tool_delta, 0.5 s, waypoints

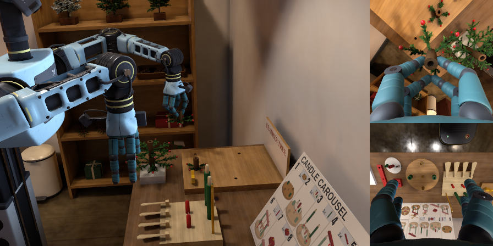R -153 396 704, 0 100 0, -6 0 100, 112, tips 19 -66 131, 19 66 131, -19 66 131, -19 -66 131. L -60 511 1307, 1 100 0, -67 1 -74, 15, tips 19 15 130, 19 -16 131, -19 -5 127, -19 6 127. Base. Camera 752, -2 39 92, 100 5 0

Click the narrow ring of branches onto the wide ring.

R500500500500500500500 L481620499499499500486t500485494i500525488m500511494r500489494 B500500500
